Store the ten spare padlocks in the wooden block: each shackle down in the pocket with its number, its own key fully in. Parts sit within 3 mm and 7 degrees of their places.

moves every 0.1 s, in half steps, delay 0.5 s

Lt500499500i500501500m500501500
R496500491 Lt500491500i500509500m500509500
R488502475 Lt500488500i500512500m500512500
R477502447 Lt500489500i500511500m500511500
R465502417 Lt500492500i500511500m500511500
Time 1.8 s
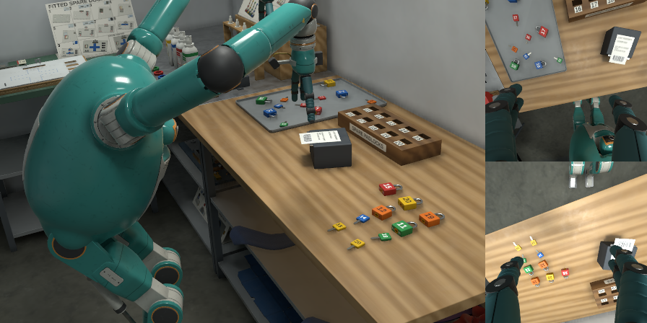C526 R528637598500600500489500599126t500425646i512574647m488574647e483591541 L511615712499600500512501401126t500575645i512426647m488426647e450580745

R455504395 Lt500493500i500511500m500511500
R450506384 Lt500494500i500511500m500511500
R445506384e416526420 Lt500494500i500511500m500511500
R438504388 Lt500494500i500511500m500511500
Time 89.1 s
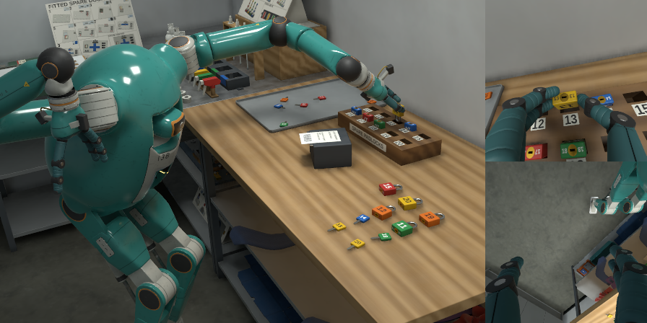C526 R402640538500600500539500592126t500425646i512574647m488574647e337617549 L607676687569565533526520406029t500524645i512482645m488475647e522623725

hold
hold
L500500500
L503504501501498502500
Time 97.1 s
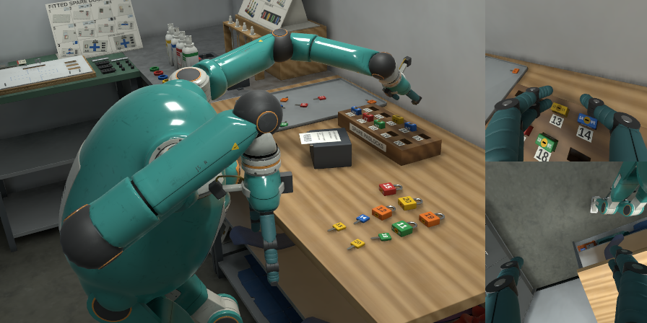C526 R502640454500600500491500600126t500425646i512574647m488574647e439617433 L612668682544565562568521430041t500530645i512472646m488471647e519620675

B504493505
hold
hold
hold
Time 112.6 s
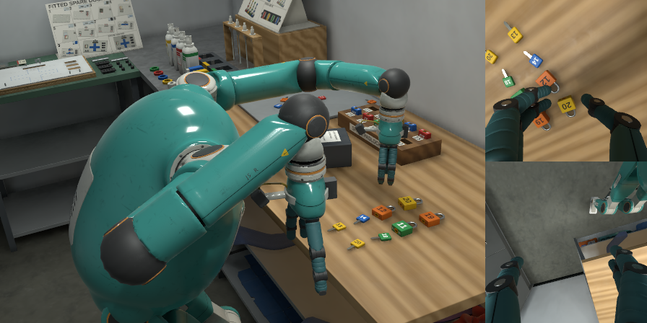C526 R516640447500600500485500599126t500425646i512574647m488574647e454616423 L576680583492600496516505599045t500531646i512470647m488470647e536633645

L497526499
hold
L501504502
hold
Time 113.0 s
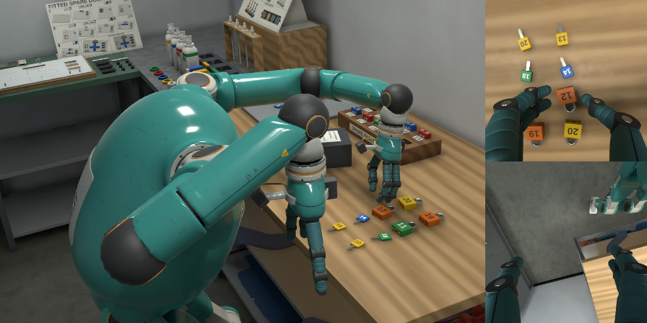C526 R516640447500600500485500599126t500425646i512574647m488574647e454616423 L570687572482598491473504596045t500531646i512470647m488470647e538637639

hold
hold
L500506500
L500514500499498498500
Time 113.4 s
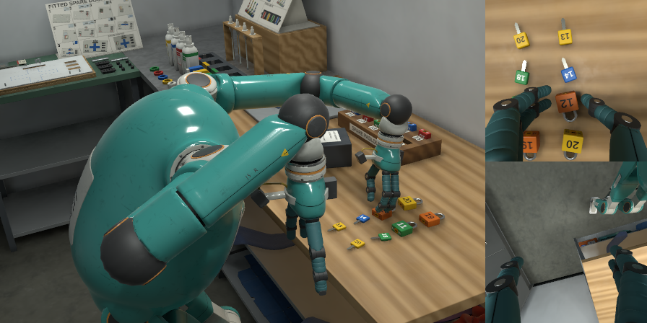C526 R516640447500600500485500599126t500425646i512574647m488574647e454616423 L569692572481598490471505596045t500531646i512470647m488470647e538640638

L500524500
L501528502t500495500i500504500m500505500
L500524500i500505500m500506500
L500516500t500495500i500505500m500506500
L500508500t500495500i500505500m500506500
Lt500495500i500505500m500501500
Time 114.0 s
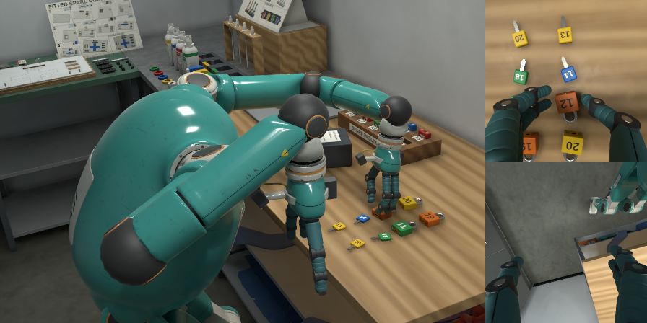C526 R516640447500600500485500599126t500425646i512574647m488574647e454616423 L569694572482598489470505595045t500531646i512470647m488470647e537642639

Lt500497499i500501500m500503499
Lt500497498i500501499m500504498
Lt500495498i500502499m500507498
Lt500495499
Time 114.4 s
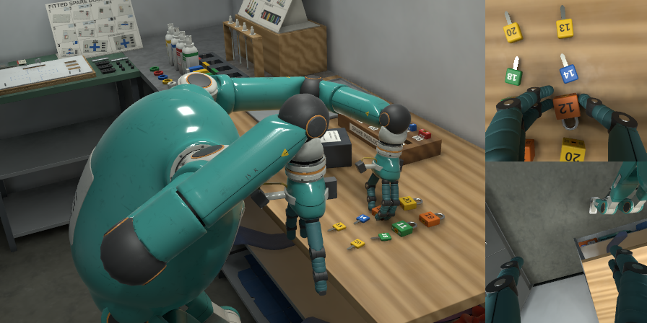C526 R516640447500600500485500599126t500425646i512574647m488574647e454616423 L569698572482598489470505595035t500527646i512474647m488474647e537644639

hold
L500494500
L500484500501500497500
L499468498506500490500e504466503
L497458493510502484500e508404498
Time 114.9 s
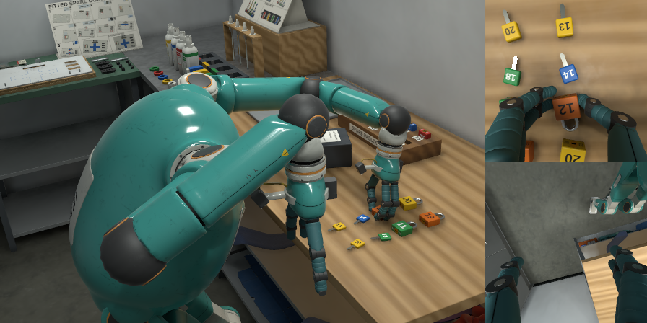C526 R516640447500600500485500599126t500425646i512574647m488574647e454616423 L569698572482598489470505595031t500525645i512479646m488475647e537644639

L490468483509506487500e506354484
L491482491508504489500e494340469
Re500500500 L502488510507496488500e483352464
L507486514506494489500e478390468
L502486508506498489500e483430473
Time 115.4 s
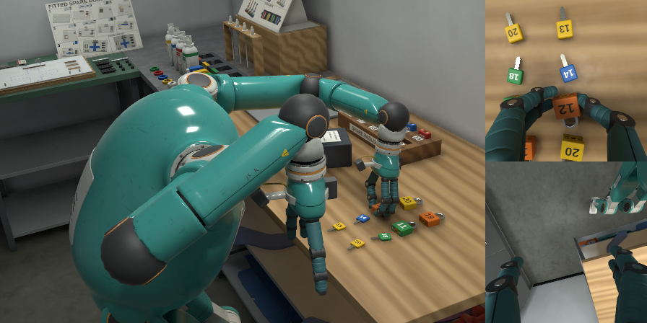C526 R516640447500600500485500599126t500425646i512574647m488574647e454617423 L569694572487599492471504596031t500525645i512479646m488475647e538634639

L499488503506500490500e483440468
L497490499506500490500e482442458
L499488498506500490500e477438451
L497488499509500487500e468430438
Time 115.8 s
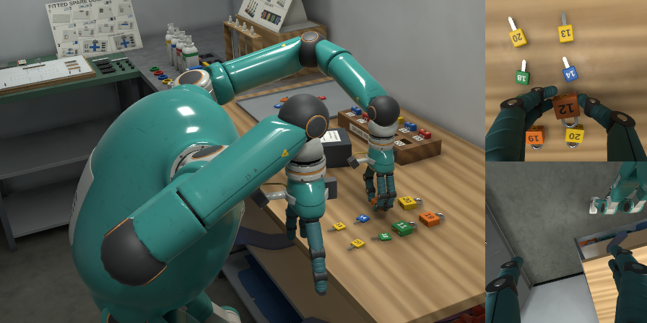C526 R516640447500600500485500599126t500425646i512574647m488574647e454617423 L569690571496600498472501596031t500525645i512479646m488475647e537608633

L497484499511502481500e454418411
L498486501511500481500e453432414
L501490502e473466453
hold
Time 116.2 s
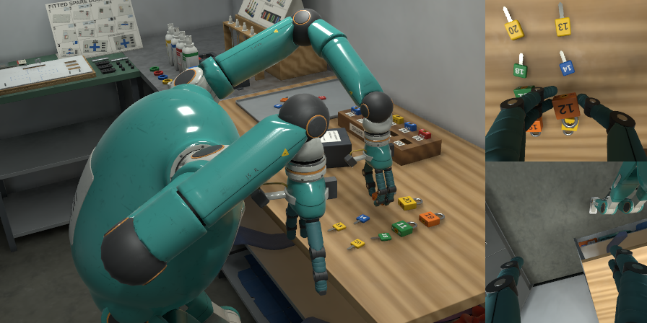C526 R516640447499600500485500599126t500425646i512574647m488574647e454617423 L569687572504600502471499596031t500525645i512479646m488475647e533594626

hold
hold
hold
L502496514504512498500
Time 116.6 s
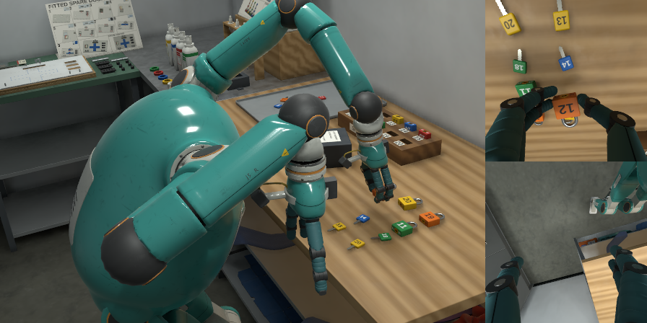C526 R516640447500600500485500599126t500425646i512574647m488574647e454617423 L569685571516598509471496596031t500525645i512479646m488475647e524578609

L507492534507526497500t500493498i500503499m500509498
L512486563513544494500t500492498m500510498e497496563
L517482587519560493500e500508604
L522482607525572493500e498520627
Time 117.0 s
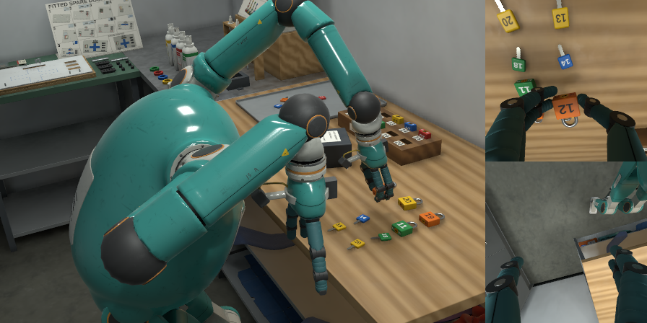C526 R516640447500600500485500599126t500425646i512574647m488574647e454616423 L569684572516598510471495596031t500525645i512479646m488475647e523577608

L527478613532578492500e490532638
L526478616534580493500e478542636
L526478616537580494500e467548631
L526476616542578496500e459546614
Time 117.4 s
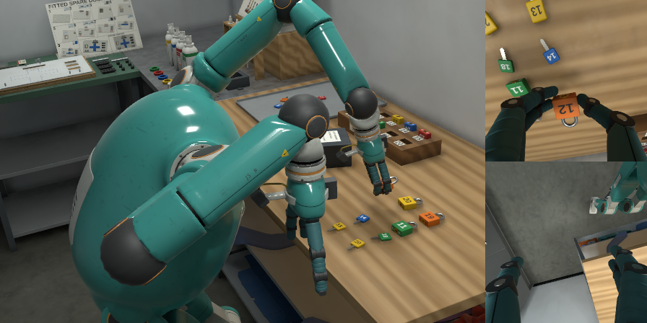C526 R516641447500600500485500599126t500425646i512574647m488574647e454616423 L570683579521597512490490599029t500524645i512481645m488475647e522576615

L527476618545576497500e450532592
L527478618547574498500e444528582
L526478616549572497500e441526572
L528478615552570498500e440530566
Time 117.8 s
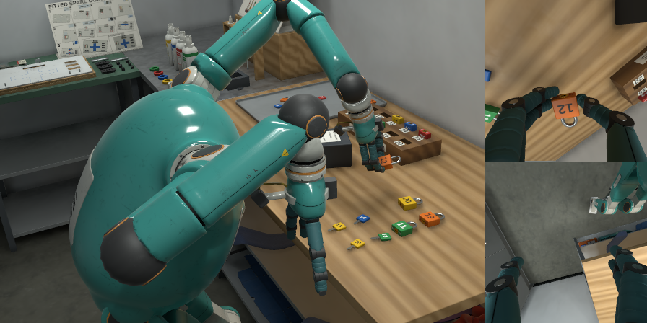C526 R516641447500600500485500599126t500425646i512574647m488574647e454617423 L576678604534592516543469585028t500523645i512482645m488474647e520583644

L527478618555570500500e441524554
L527478618558568501500e443530549
L528476615561564502500
L527480618563562503500
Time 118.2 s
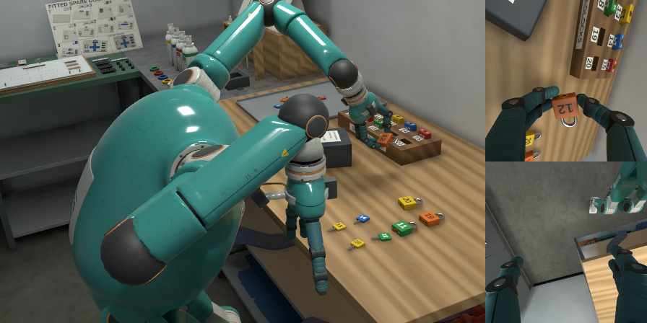C526 R516640447500600500485500599126t500425646i512574647m488574647e454617423 L583673630548585522578447533028t500523645i512482645m488474647e509591667

L527476618566560504500e455526530
L524478617568556503500e461524525
L525480614568554503500e469522519
L524492603562546506500e482520513
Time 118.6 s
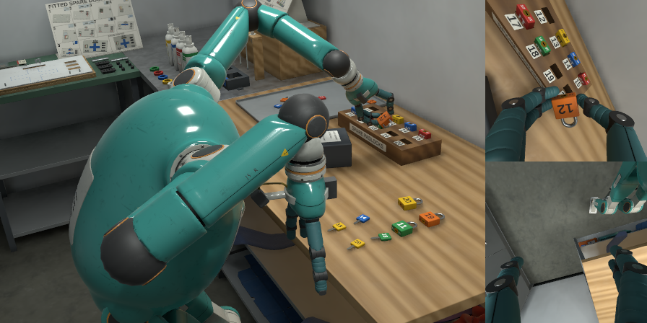C526 R516640447500600500485500599126t500425646i512574647m488574647e454617423 L590667659562574527577450461028t500523645i512482645m488474647e494599682

L520508584554536506500e495522509
L513526556537524503500e503524507
L507542530521514501500
L503538512
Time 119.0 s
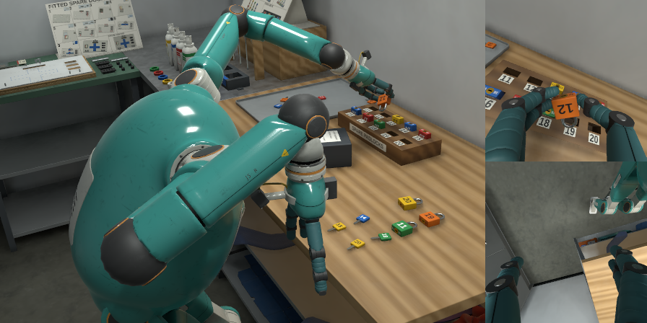C526 R516640447500600500485500599126t500425646i512574647m488574647e454617423 L595663682571563531554479418028t500523645i512482645m488474647e487602686

L499524503
L499510498500500500500
L499504498
hold
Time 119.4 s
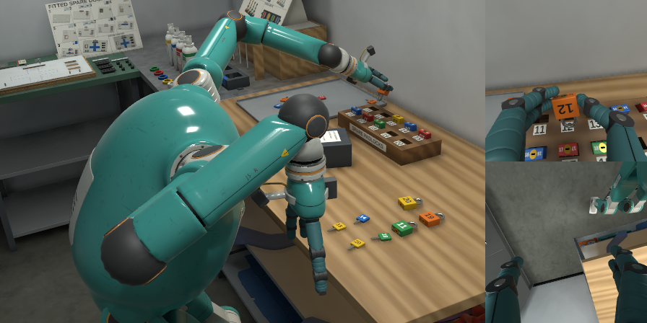C526 R516640447500600500485500599126t500425646i512574647m488574647e454616423 L600666702578553533528518406028t500523645i512482645m488474647e486608689

hold
hold
L507504501501498502500
L515508504503498501500
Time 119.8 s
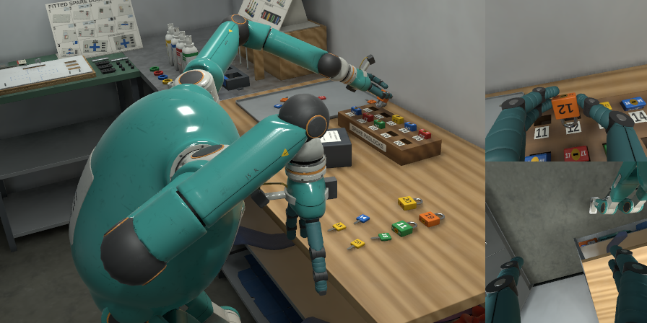C526 R516640447500600500485500599126t500425646i512574647m488574647e454616423 L600670703578553533526520406028t500523645i512482645m488474647e486610689

L523516507505496502500
L527522510505494502500t500494498m500512497
L523524507505496502500
L513524505503496501500
L503526501
